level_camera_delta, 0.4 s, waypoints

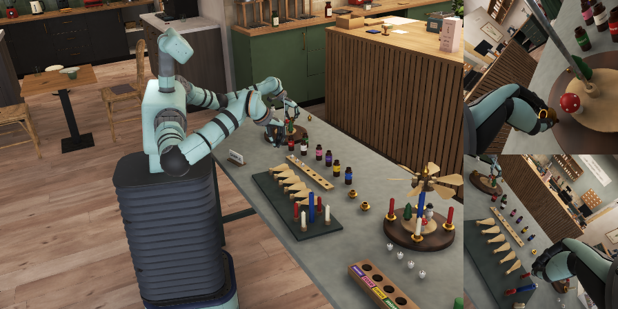R 89 626 1284, 0 100 0, 87 0 50, 0, tips 12 36 104, 18 44 105, 3 41 105. L 232 863 2061, 0 100 0, -95 0 32, 14, tips 13 -26 104, 18 -52 106, 3 -52 105. Base. Camera 928, -4 45 89, 100 10 0

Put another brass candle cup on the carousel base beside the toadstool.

R500500500500501500500t500504499i500498499m500499499 L499510500500500500487t501486496i499511496m501505498 B500500499
